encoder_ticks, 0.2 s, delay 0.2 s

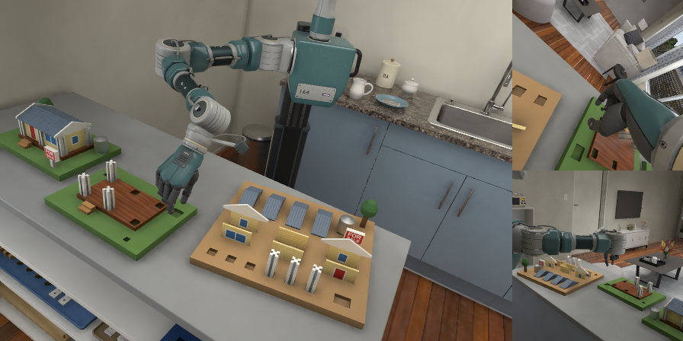R joints 89 59 -94 88 54 -70 62, 634 -362 988, -5 -9 -99, 89 -45 0, 18, tips 15 24 124, 15 70 126, 6 44 74, -10 41 66, -21 39 60. Torso joints 722. Base. Camera 1323 -265 1538, -85 9 -53, 1 99 15
3059,2716,973,3052,2662,1249,2756,18,15,24,124,15,70,126,6,44,74,-10,41,66,-21,39,60,722,0,0,2048

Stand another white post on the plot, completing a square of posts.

3070,2547,958,2993,2647,1180,2806,18,15,23,124,15,70,126,6,44,74,-10,41,66,-21,39,60,721,0,0,2048
